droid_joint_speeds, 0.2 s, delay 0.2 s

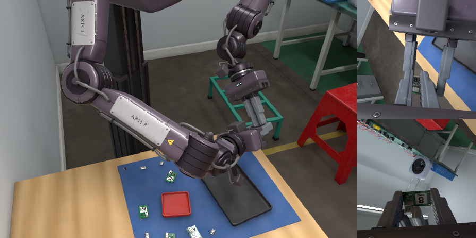R joints 16 34 -24 69 -67 31 -34, 481 -111 164, 18 97 -18, -83 5 -55, 39. L joints 91 2 -129 101 -23 -49 -105, 475 -118 191, 65 -39 -65, -72 -3 -70, 10. Torso joints 881. Base. Camera 653 -763 715, -43 64 -63, 83 56 0

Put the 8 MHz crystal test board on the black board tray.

[0.00, 0.00, 0.00, 0.00, 0.00, 0.00, 0.00, 0.73, 0.01, 0.01, -0.03, 0.01, 0.04, 0.00, -0.01, 0.96, 0.000, 0.000, 0.000, 0.00]
